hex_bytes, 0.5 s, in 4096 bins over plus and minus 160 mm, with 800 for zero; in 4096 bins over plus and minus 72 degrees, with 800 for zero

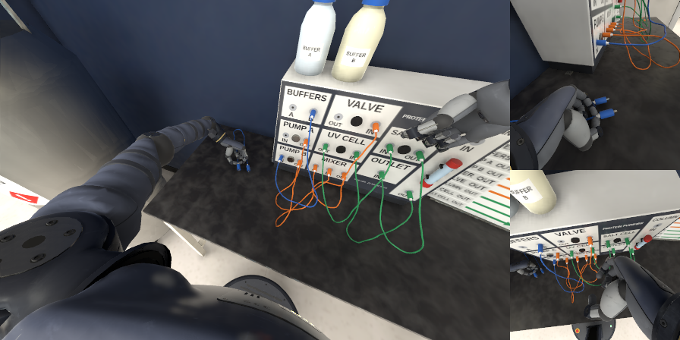R 282 220 254, -66 75 5, 63 52 58, 21, tips 17 22 106, 17 72 108, 6 44 74, -10 40 66, -21 39 60. L -74 606 511, 11 85 -52, -98 0 -21, 0, tips 18 -35 106, 20 -52 108, 7 -44 68, -10 -40 60, -21 -40 55. Base. Head 21 52. Camera 618, 0 78 62, 100 0 0

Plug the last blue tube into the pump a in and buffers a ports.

8037E39D7873912A0FC538008008008008008008008008008008008008008008009C17CA5608DC80F81DFF68008008008008008008008007E87F57EB7ED7FF7F27E6800800800800800
